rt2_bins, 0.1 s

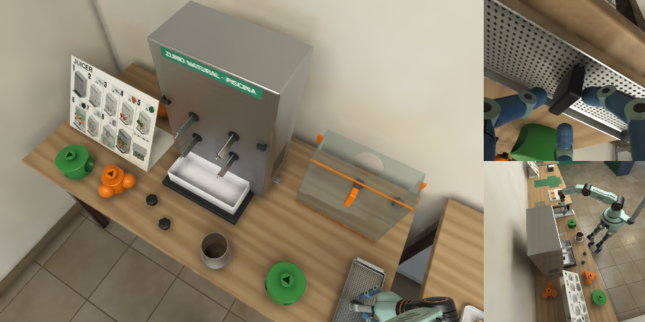R 347 -494 46, 17 43 -89, -92 38 0, 40, tips 0 -28 147, 25 14 147, -24 14 147. Base. Camera 156 -135 1095, 53 4 -84, 10 -100 2

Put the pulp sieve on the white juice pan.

0 128 128 124 128 128 128 183 128 128 128 128 128 128 128 128 128 128 128 128
